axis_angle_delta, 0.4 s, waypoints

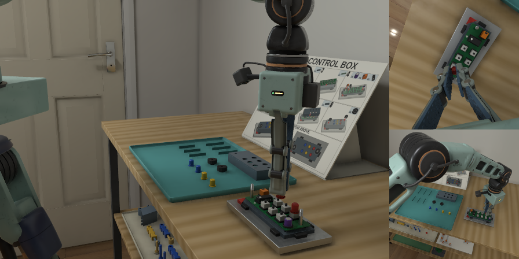R 663 -10 97, 0 0 -100, 16 99 0, 11. Base. Camera 708 -655 338, -28 93 -24, 96 29 0

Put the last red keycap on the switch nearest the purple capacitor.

position: 0.3 -0.3 -0.8; rotation: -0.23 -0.02 0.97 1.5; gripper: 0.0
base: 0.0 0.0 0.0
